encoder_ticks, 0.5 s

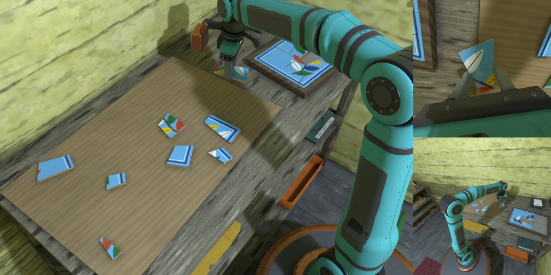R joints 15 5 102 0 72 -42, 682 -160 82, 0 1 -100, -46 89 0, 55. Camera 51 563 856, 47 -46 -76, -70 -72 0
2214,2109,3207,2053,2871,1571,55

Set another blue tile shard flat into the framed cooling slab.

2378,2119,3186,2047,2888,1106,50
